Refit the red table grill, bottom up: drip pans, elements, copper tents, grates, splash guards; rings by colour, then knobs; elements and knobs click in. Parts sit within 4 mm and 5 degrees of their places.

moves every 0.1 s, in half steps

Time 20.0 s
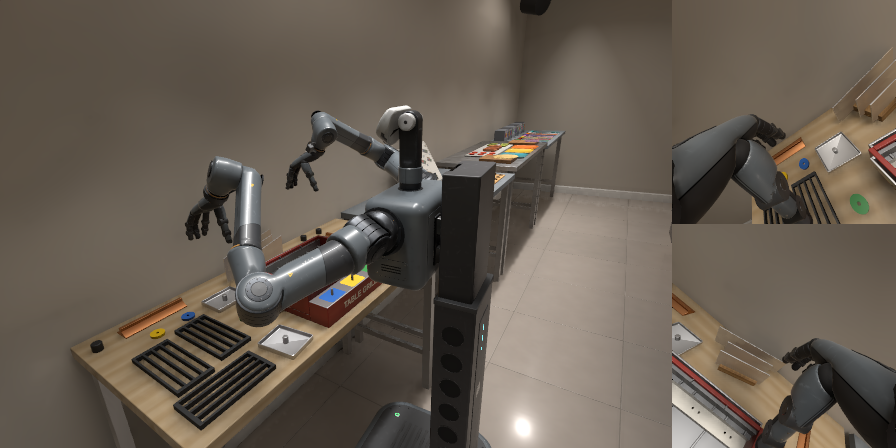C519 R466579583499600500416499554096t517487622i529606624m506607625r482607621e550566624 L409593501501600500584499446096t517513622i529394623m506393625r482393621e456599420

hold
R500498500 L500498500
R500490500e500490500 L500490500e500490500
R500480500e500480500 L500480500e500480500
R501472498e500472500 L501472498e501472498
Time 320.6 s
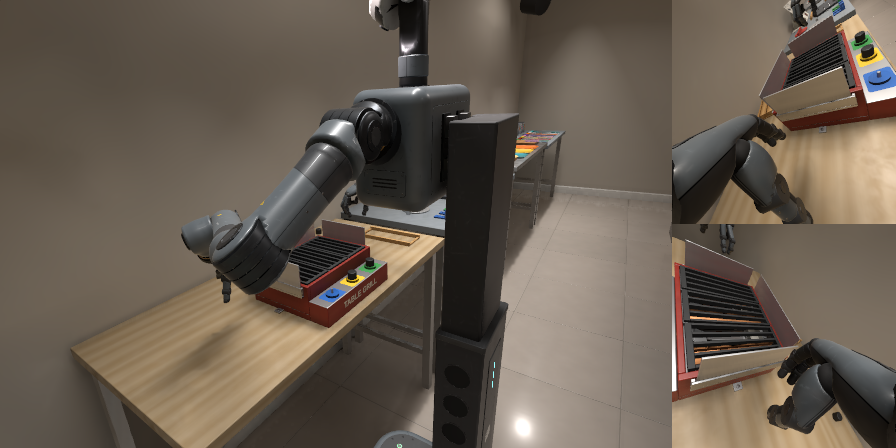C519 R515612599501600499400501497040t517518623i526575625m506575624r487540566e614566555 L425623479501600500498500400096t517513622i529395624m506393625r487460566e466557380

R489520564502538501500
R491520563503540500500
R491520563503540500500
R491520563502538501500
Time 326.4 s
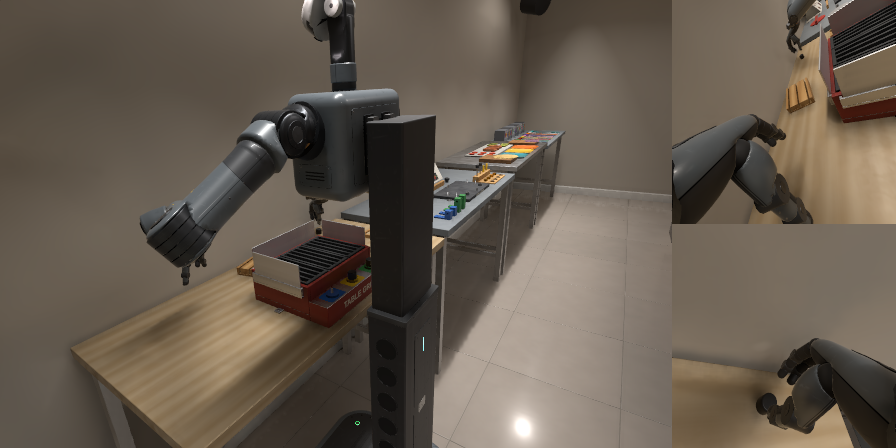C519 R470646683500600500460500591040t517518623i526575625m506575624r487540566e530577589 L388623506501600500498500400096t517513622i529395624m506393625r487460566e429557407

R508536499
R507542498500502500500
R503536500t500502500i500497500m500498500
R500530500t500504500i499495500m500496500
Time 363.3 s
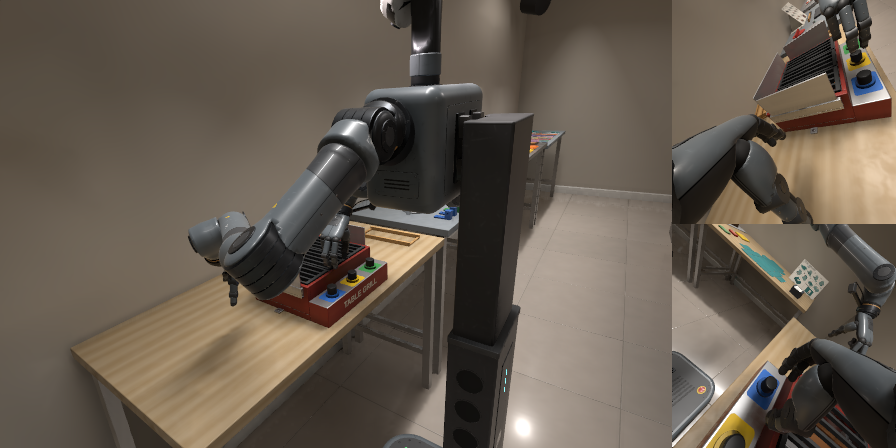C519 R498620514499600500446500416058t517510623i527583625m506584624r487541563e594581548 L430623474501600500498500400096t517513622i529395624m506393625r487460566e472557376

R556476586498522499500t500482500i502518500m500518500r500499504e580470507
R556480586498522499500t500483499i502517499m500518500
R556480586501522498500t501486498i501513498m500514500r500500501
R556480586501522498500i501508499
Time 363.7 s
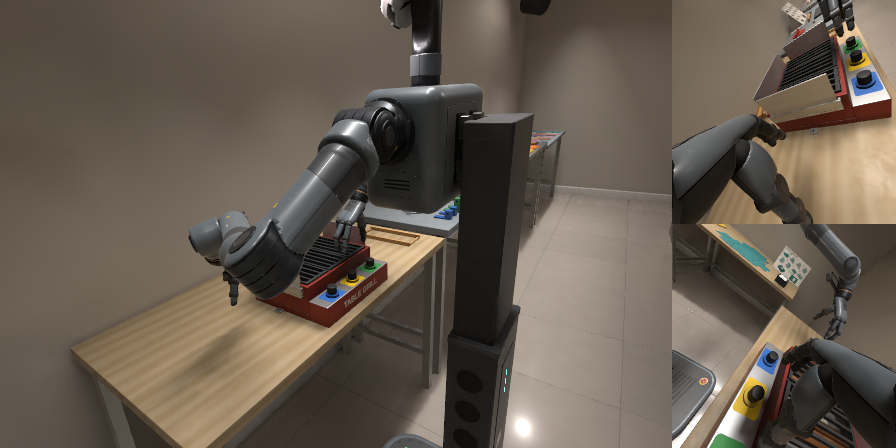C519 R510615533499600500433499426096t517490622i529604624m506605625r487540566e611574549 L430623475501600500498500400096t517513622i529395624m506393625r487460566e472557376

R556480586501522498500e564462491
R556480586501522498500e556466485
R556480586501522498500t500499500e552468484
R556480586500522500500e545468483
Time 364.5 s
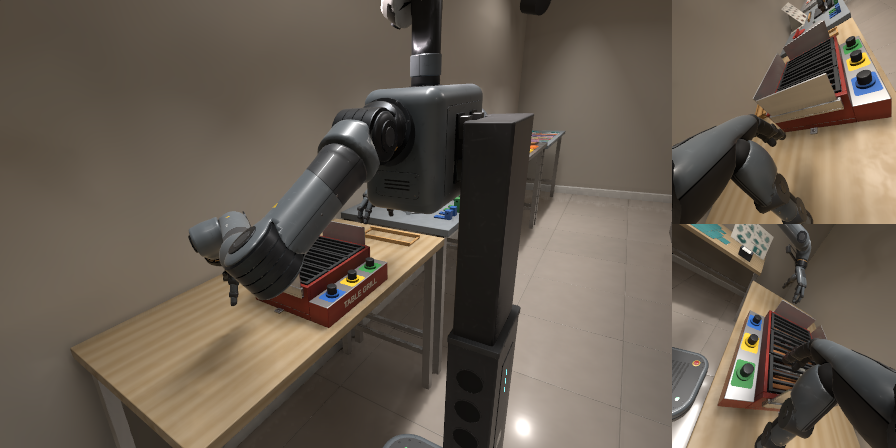C519 R534607570500600500412500453096t517487622i529606623m506607624r487540566e631561543 L430623475501600500498500400096t517513622i529395624m506393625r487460566e472557376

R554500585500522500500
R548512576500518500500
R541526563501516498500
R530542547501512498500
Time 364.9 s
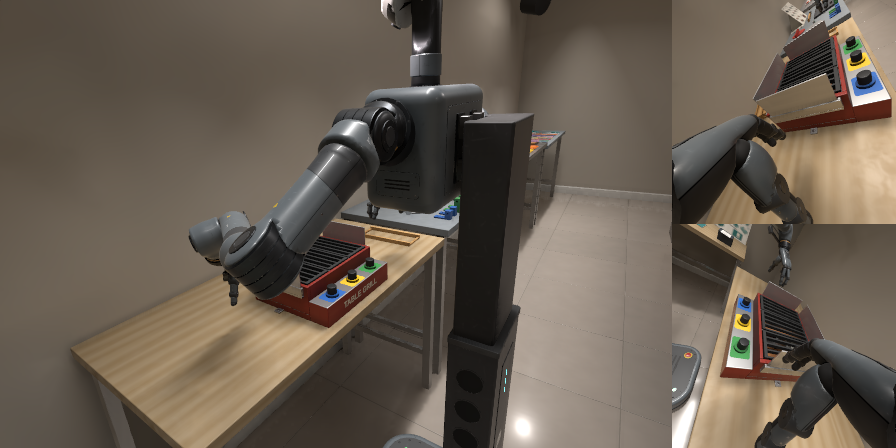C519 R544610585500600500406500465096t517487622i529606623m506607624r487540566e633560540 L431623475501600500498500400096t517513622i529395624m506393625r487460566e472557376

R521554533501508498500
R511556518501506498500
R507550508
R503530502
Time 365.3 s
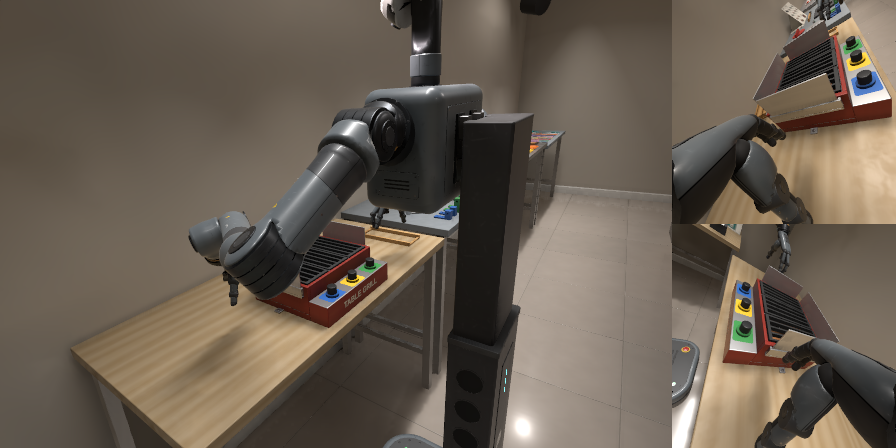C519 R546622589501600500405500468096t517487622i529606623m506607624r487540566e632562540 L430623475501600500498500400096t517513622i529395624m506393625r487460566e472557376

hold
R500500500
hold
hold
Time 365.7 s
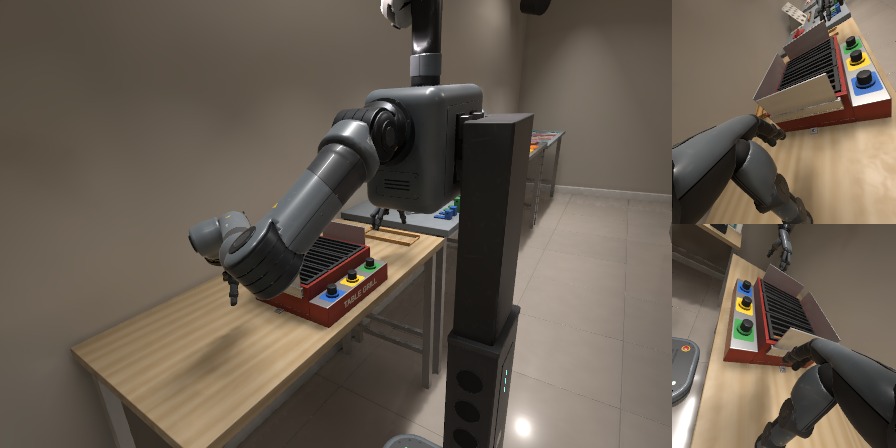C519 R546622589501600500405501468096t517487622i529606623m506607624r487540566e632563539 L430623475501600500498500400096t517513622i529395624m506393625r487460566e472557376

hold
hold
hold
hold
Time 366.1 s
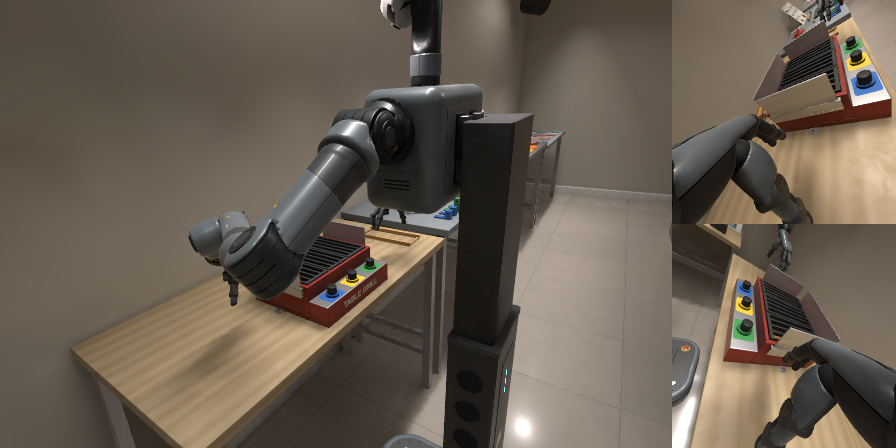C519 R546622589501600500405501468096t517487622i529606623m506607624r487540566e632563539 L430623475501600500498500400096t517513622i529395624m506393625r487460566e472557376

hold
hold
hold
hold
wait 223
done
